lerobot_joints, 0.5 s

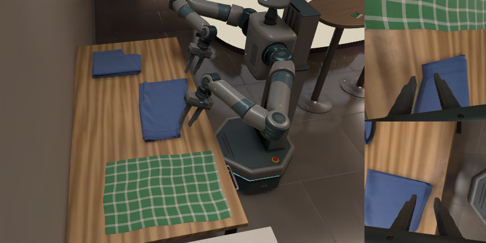R joints 102 23 -94 138 -102 92 25, 462 -59 878, 37 0 -93, -93 0 -37, 42. L joints 78 67 -69 126 70 -87 -33, 580 358 878, 43 0 -90, 90 -1 43, 42. Torso joints 563. Base. Camera 834 1490 1972, -15 -71 -68, -98 20 0
{"right_j1.pos": 101.8, "right_j2.pos": 23.3, "right_j3.pos": -93.9, "right_j4.pos": 138.1, "right_j5.pos": -102.2, "right_j6.pos": 91.7, "right_j7.pos": 25.2, "right_grip.pos": 33, "left_j1.pos": 78.3, "left_j2.pos": 66.8, "left_j3.pos": -69.2, "left_j4.pos": 126.1, "left_j5.pos": 70.2, "left_j6.pos": -87.0, "left_j7.pos": -33.4, "left_grip.pos": 33, "t1.pos": 562.6, "forward.pos": 0.0, "left.pos": 0.0, "turn_left.pos": 0.0}

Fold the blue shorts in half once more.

{"right_j1.pos": 103.9, "right_j2.pos": 25.9, "right_j3.pos": -88.7, "right_j4.pos": 127.0, "right_j5.pos": -86.2, "right_j6.pos": 90.4, "right_j7.pos": 11.3, "right_grip.pos": 39, "left_j1.pos": 85.8, "left_j2.pos": 60.6, "left_j3.pos": -69.1, "left_j4.pos": 114.5, "left_j5.pos": 84.6, "left_j6.pos": -98.7, "left_j7.pos": -38.5, "left_grip.pos": 40, "t1.pos": 564.2, "forward.pos": -0.2, "left.pos": -0.1, "turn_left.pos": 0.0}
